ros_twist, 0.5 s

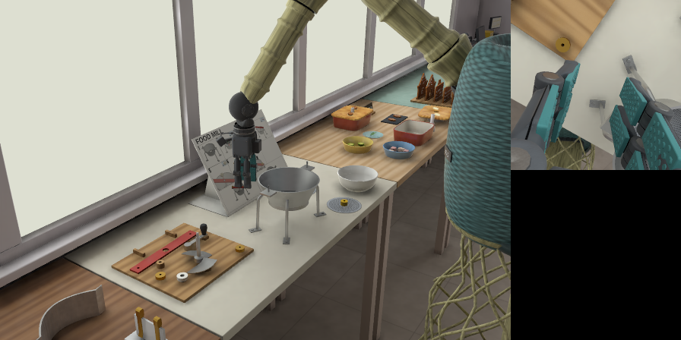R 742 -191 228, 0 0 -100, -22 -98 0, 43. Base. Camera 590 1313 916, 7 -91 -40, -100 -7 -2

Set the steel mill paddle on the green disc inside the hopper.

twist: {linear: {x: 0.154, y: 0.165, z: -0.060}, angular: {x: -0.01, y: 0.00, z: 0.34}}
gripper: {position: 0.040}
cmd_vel: {linear: {x: 0.000, y: 0.000}, angular: {z: 0.000}}
